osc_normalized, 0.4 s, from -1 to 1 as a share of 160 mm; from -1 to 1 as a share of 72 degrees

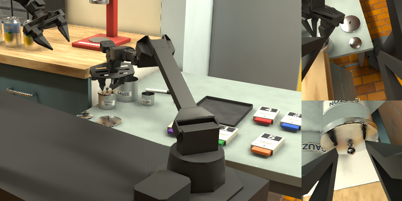R 443 133 78, 33 53 -78, -85 52 -1, 34. L 317 240 241, 5 -71 -70, -93 22 -29, 66. Camera -840 -988 643, 76 55 -34, 60 -80 3

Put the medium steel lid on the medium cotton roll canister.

[-0.062, -0.097, 0.303, -0.001, -0.002, 0.002, -0.04, 0.000, 0.000, 0.000, 0.000, 0.000, 0.000, -1.00]
